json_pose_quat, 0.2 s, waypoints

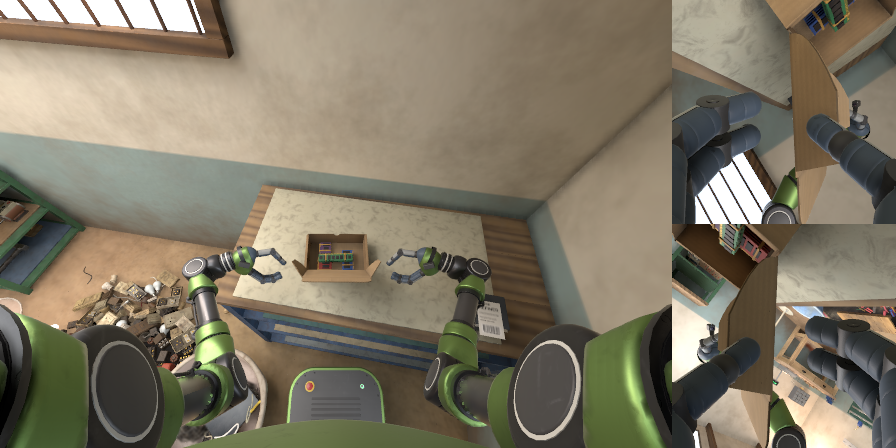R 457 -191 1025, -1 86 -52, -71 -37 -60, 29, tips 0 -24 146, 12 22 146, -12 22 147. L 459 187 1025, -1 -85 -52, 70 -38 61, 28, tips 0 23 145, 12 -23 146, -12 -22 147. Base. Head 0 56. Camera 104 0 1820, 56 0 -83, 0 -100 0
{"right": {"position": [0.457, -0.191, 1.025], "rotation": [0.452, -0.806, 0.331, 0.190], "gripper": 0.029, "thumb": [0.000, -0.024, 0.146], "index": [0.012, 0.022, 0.146], "middle": [-0.012, 0.022, 0.147]}, "left": {"position": [0.459, 0.187, 1.025], "rotation": [0.452, 0.808, 0.328, -0.190], "gripper": 0.028, "thumb": [0.000, 0.023, 0.145], "index": [0.012, -0.023, 0.146], "middle": [-0.012, -0.022, 0.147]}, "base": [0.000, 0.000, 0.000], "head": [0.000, 0.979]}

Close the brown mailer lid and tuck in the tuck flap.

{"right": {"position": [0.455, -0.187, 1.025], "rotation": [0.457, -0.798, 0.339, 0.199], "gripper": 0.033, "thumb": [0.000, -0.027, 0.146], "index": [0.012, 0.026, 0.147], "middle": [-0.012, 0.026, 0.147]}, "left": {"position": [0.459, 0.185, 1.025], "rotation": [0.457, 0.799, 0.336, -0.199], "gripper": 0.032, "thumb": [0.000, 0.027, 0.145], "index": [0.012, -0.027, 0.146], "middle": [-0.012, -0.026, 0.147]}, "base": [0.000, 0.001, 0.000], "head": [0.002, 0.978]}
